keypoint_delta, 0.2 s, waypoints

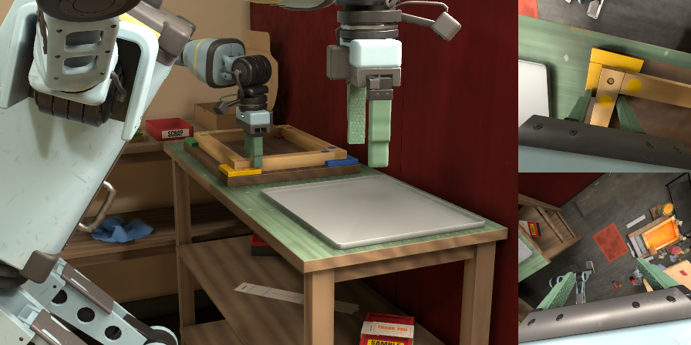R 121 169 775, 0 100 0, 6 0 -100, 110. L -19 376 1568, 1 100 0, -33 0 95, 45. Base. Camera 428, 0 25 97, 100 2 0

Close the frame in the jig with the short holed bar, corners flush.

R500500500 L500490500
